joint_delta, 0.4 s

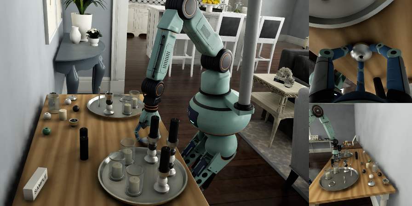R joints -29 37 120 -12 17 101, 341 204 18, -1 0 -100, 50 -87 0, 48, tips 0 -31 146, 29 16 145, -28 17 146. Torso joints 280. Base. Camera 602 1236 650, -24 -89 -39, -97 22 9

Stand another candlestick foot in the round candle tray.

R531409525543563425485t500509497i488493496m512492496 B500500500
